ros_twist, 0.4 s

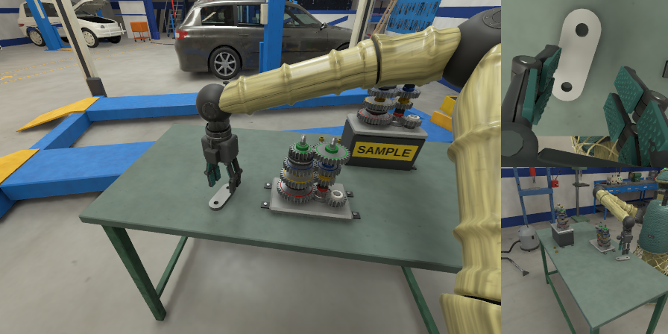R 649 -43 75, 2 -3 -100, -59 -81 1, 56. Base. Head -11 35. Camera 137 -18 483, 80 -16 -58, -20 -98 0

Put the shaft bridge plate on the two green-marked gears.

twist: {linear: {x: 0.016, y: 0.018, z: -0.014}, angular: {x: 0.05, y: 0.04, z: 0.02}}
gripper: {position: 0.056}
cmd_vel: {linear: {x: 0.000, y: 0.000}, angular: {z: 0.000}}
head: {pan: 0.00, tilt: 0.00}
